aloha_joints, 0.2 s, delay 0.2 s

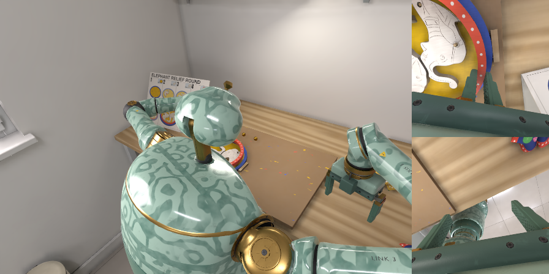R joints 131 56 -96 125 -108 116 -150, 416 -228 996, 0 0 -100, 0 -100 0, 110. L joints 56 92 -46 118 122 -104 -129, 403 450 863, 1 0 -100, 14 99 0, 14. Torso joints 208. Base. Camera -104 -430 1597, 40 71 -58, 81 -57 -13
[0.985, 1.603, -0.796, 2.061, 2.125, -1.807, -2.251, 0.12, 2.283, 0.982, -1.679, 2.180, -1.880, 2.028, -2.620, 1.00, 0.208, 0.000, 0.000, 0.000]

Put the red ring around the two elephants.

[0.973, 1.602, -0.804, 2.081, 2.078, -1.792, -2.236, 0.00, 2.283, 0.983, -1.679, 2.181, -1.880, 2.029, -2.619, 1.00, 0.208, 0.000, 0.000, 0.000]
